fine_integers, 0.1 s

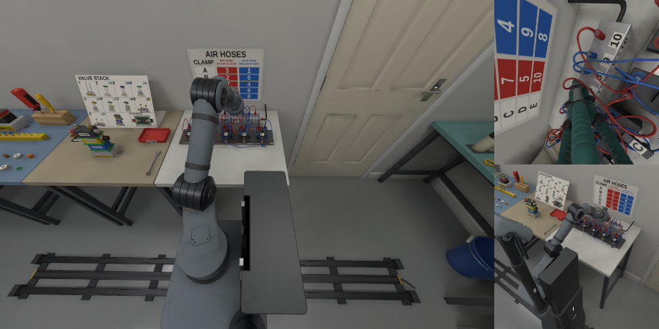R 12 -775 964, -1 -72 -69, -87 35 -35, 15. Base. Head -89 52. Camera -60 93 1549, 1 -61 -79, -100 -1 0
1205,-77494,96381,12885,-22224,9387,1456,0,0,0,-15604,9083

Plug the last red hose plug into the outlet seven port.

1305,-77493,95781,12835,-22225,9540,7,-13,0,0,-15585,9078
